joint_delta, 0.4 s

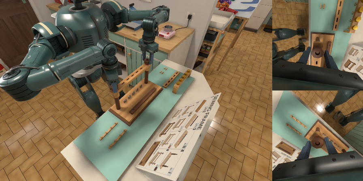R joints 96 43 -87 119 -83 94 24, 379 -139 234, 0 0 -100, -80 60 0, 46. L joints 90 43 -80 119 95 -99 -23, 380 141 235, 0 0 -100, 99 -17 0, 46. Torso joints 417. Base. Camera 762 -433 712, -43 52 -74, 78 62 -2

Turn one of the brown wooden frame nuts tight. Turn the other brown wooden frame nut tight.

R482501519500493510022500 L510502488500504507976500 B500500500
